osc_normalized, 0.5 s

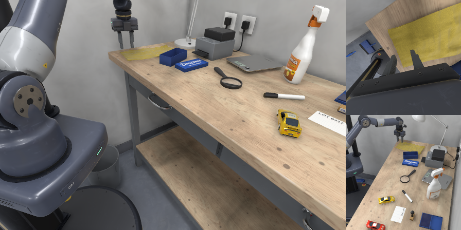R 25 617 953, -1 3 -100, 74 67 1, 40. Camera 466 -232 1224, -18 79 -59, 97 25 4

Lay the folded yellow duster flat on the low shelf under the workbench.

[-0.020, -0.036, -0.049, -0.027, -0.009, 0.037, 0.27]
